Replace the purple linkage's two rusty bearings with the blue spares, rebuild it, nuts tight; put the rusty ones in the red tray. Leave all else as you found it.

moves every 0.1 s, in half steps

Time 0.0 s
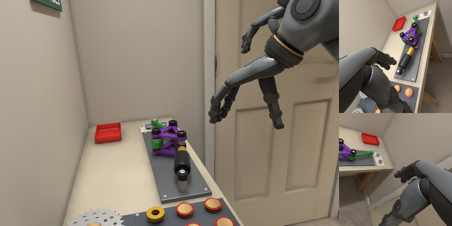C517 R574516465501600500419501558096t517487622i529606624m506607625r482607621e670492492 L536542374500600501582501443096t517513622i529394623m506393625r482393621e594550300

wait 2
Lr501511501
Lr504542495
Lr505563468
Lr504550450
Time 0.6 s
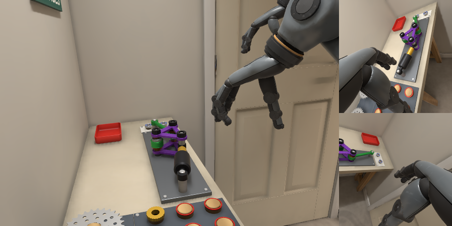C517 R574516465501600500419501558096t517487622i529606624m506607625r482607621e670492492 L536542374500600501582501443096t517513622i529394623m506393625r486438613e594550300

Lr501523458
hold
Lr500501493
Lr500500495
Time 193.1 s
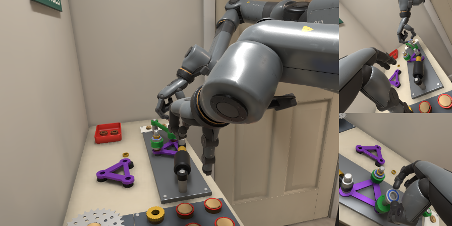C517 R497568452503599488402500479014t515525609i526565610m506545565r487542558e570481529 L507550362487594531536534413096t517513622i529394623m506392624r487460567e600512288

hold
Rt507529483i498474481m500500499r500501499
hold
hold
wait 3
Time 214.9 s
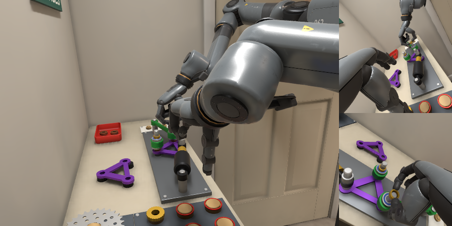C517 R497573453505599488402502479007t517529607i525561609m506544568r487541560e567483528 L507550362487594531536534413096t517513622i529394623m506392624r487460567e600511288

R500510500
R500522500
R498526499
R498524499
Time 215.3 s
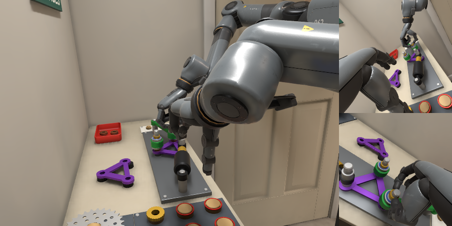C517 R497577453505599488402502479007t517529607i525561609m506544568r487541560e566485528 L507550362487594531536534413096t517513622i529394623m506392624r487460567e600511288

R500514500
hold
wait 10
R498500499t501501500i500499500r500500501
R498498499t500501500i500499500r500500501
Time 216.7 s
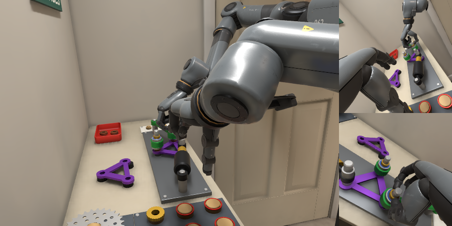C517 R497579453505599488402502479007t517529607i525561609m506544568r487541560e566486528 L507550362487594531536534413096t517513622i529394623m506392624r487460567e600511288

R498496499t500499500i500501500r500500499
R500492500t500498500i500502500r500500499
R500468500t500497500i500503500
R496444494t500497500i500503500
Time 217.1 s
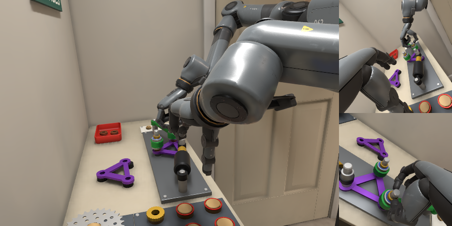C517 R496575453505599488402502479010t517526608i525563609m506544568r487541560e567485528 L507550362487594531536534413096t517513622i529394623m506392624r487460567e600511288

R475440473502500501500t500493501i501509500m500500503r500499503e485472487
R455450451504498501500t500489502i501513500m500500504r500499505e454482468
R449468449504498501500t501491501m500500505r500499505e449490464
R459484459504498501500t501496499r500500504
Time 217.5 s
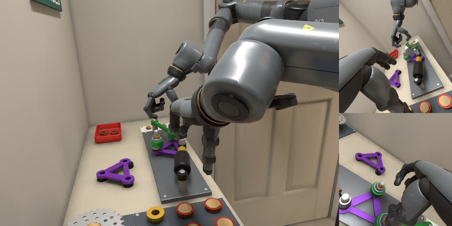C517 R489564444504599490403502478027t517516609i527575609m506543572r487540564e560481523 L507550362487594531536534413096t517513622i529394623m506392624r487460567e600511288

R480494479m500500502
R496496494
Rm500500501
hold
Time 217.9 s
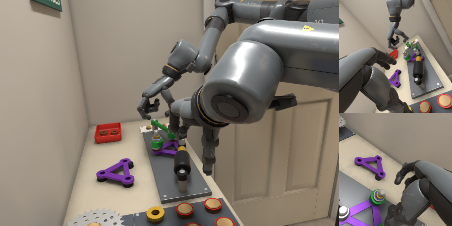C517 R486563441504600491403501477028t517515608i527577609m506543574r487540566e557480521 L507550362487594531536534413096t517513622i529394623m506392624r487460567e600511288

hold
R500500500
hold
hold
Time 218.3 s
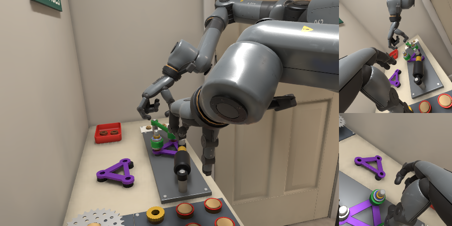C517 R486564442504600491403501477028t517515608i527577609m506543575r487540566e557480521 L507550362487594531536534413096t517513622i529394623m506392624r487460567e600511288

hold
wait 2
Rt500499503i500503504m500500503
Rt500493510i501511512m500504520
Rt499482514i502521514m500521539
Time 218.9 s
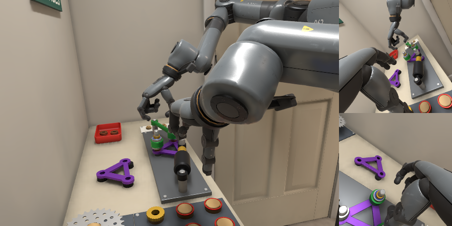C517 R486564442503600491403501477033t517513612i527582615m506543582r487540566e557480521 L507550362487594531536534413096t517513622i529394623m506392624r487460567e600511288

Rt500476510i502523508m500554543
Rt500480504i501513503m500553527
Rm500540509
Ri500502499m500518500
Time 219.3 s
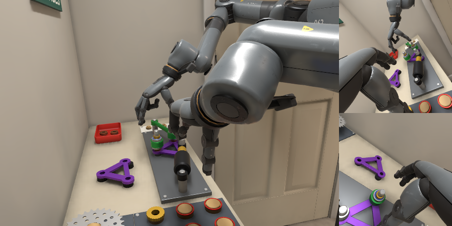C517 R486564442504600491403501477096t517489622i529604624m506599625r487540566e557480521 L507550362487594531536534413096t517513622i529394623m506392624r487460567e600511288

Ri500502499
Rt500499500
hold
R496500494
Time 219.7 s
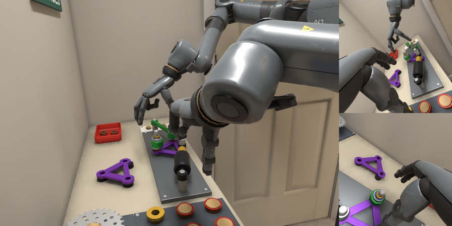C517 R486564442503600491403501477096t517487622i529606623m506606624r487540566e557480521 L507550362487594531536534413096t517513622i529394623m506392624r487460567e600511288

R478500478502500501500
R457498458504500501500
R439498437506498502500
R426498425506496502500
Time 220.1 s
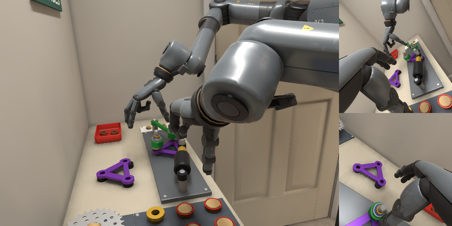C517 R477563433503600493403501477096t517487622i529606623m506606624r487540566e548482513 L507550362487594531536534413096t517513622i529394623m506392624r487460567e600511288

R421498421508498503500e434508413
R421500419507498504500e439510404
R421508419507498504500e449518401
R429522428505498504500e458530404
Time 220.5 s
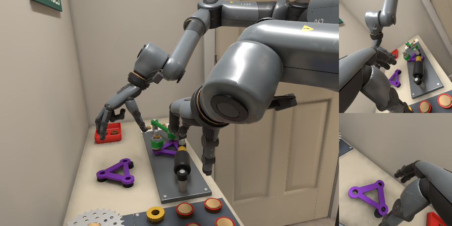C517 R460564415502600499403501475096t517487622i529606623m506607624r487540566e535485491 L507550362487594531536534413096t517513622i529394623m506392624r487460567e600511288

R454554453e474544432
R479580480e487552464
R494574498e494546481
R499552504
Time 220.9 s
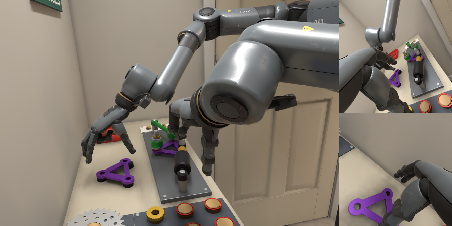C517 R454578408501600500403501474096t517487622i529606623m506607624r487540566e531494480 L507550362487594531536534413096t517513622i529394623m506392624r487460567e600511288

R501528503
hold
R500500500
hold
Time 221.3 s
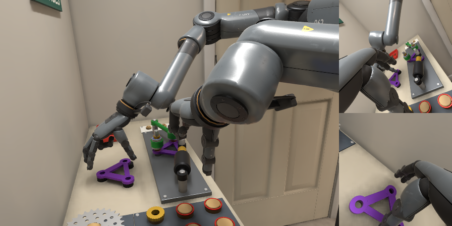C517 R454582409501600500403500474096t517487622i529606623m506607624r487540566e531497480 L507550362487594531536534413096t517513622i529394623m506392624r487460567e600511288

hold
hold
hold
hold
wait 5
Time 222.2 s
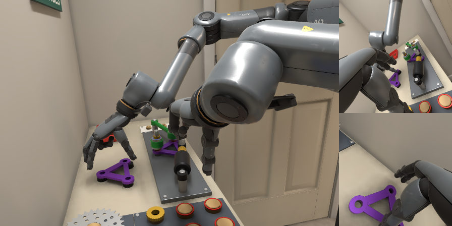C517 R454582409500600500403500474096t517487622i529606623m506607624r487540566e531497480 L507550362487594531536534413096t517513622i529394623m506392624r487460567e600511288

R499520502
R499540502502502501500
R499544502
R499534502
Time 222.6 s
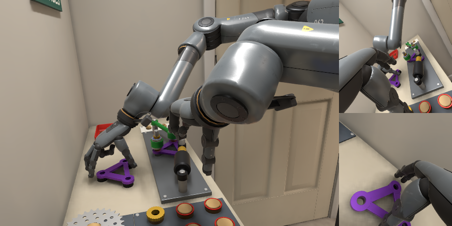C517 R454589409500600501403501475096t517487622i529606623m506607624r487540566e531501478 L507550362487594531536534413096t517513622i529394623m506392624r487460567e600511288

R502518501
R502506501
hold
hold
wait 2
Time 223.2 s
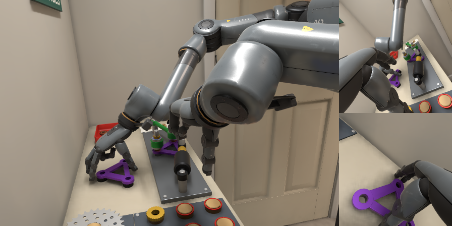C517 R454591409500600500403500475096t517487622i529606623m506607624r487540566e531503478 L507550362487594531536534413096t517513622i529394623m506392624r487460567e600511288

Rt500506502i499491502m500495500
Rt500507502i499490502
Rt500507501i499492501m500495500
Rt500505500i500499500m500494500
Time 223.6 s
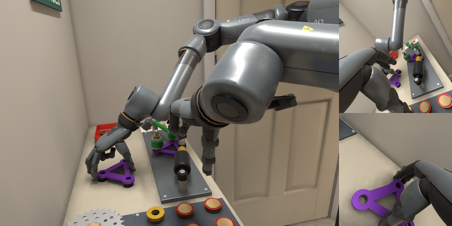C517 R454591409500600500403500475089t517494623i528597625m506601624r487540566e531503478 L507550362487594531536534413096t517513622i529394623m506392624r487460567e600511288

Rt500499500i500501500
Rt500499500m500495500
Rm500495500
Rm500495500
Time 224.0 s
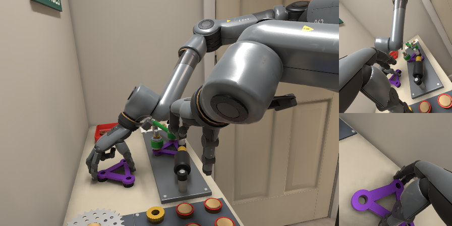C517 R454591409500600500403500475088t517492623i528599625m506596624r487540566e531503478 L507550362487594531536534413096t517513622i529394623m506392624r487460567e600511288

Rt500507502i500497501m500498501
Rt500516503i500493501m500495500r500500497
Rt500524503i499490501m500491500
Rm500490499r500500497
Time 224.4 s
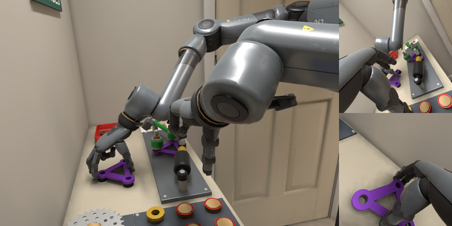C517 R454591409500600500403500475084t516496624i528597625m506596625r487540564e531503478 L507550362487594531536534413096t517513622i529394623m506392624r487460567e600511288

Rt501520502i499490501m500489499r500500497
Rm500489500r500500497
Rr500500497
hold
Rr500501497
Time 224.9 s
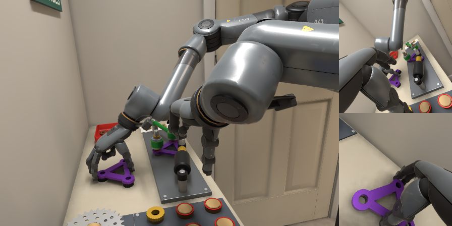C517 R454591409500600500403500475084t516496624i528597625m506596625r487540560e531503478 L507550362487594531536534413096t517513622i529394623m506392624r487460567e600511288

hold
hold
R500470500r500501499e500474506
R500438500
